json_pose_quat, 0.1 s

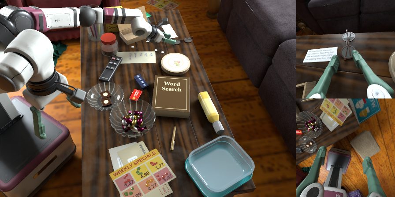R 527 2 807, 0 0 -100, 0 -100 0, 100. L 380 781 492, 39 71 -59, 88 -47 3, 37. Camera 937 -193 1350, -37 53 -76, 81 58 0
{"right": {"position": [0.527, 0.002, 0.807], "rotation": [0.000, 1.000, 0.000, 0.000], "gripper": 0.100}, "left": {"position": [0.380, 0.781, 0.492], "rotation": [0.223, -0.761, -0.464, -0.393], "gripper": 0.037}}

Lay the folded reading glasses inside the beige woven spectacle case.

{"left": {"position": [0.383, 0.783, 0.495], "rotation": [0.234, -0.754, -0.463, -0.403]}}
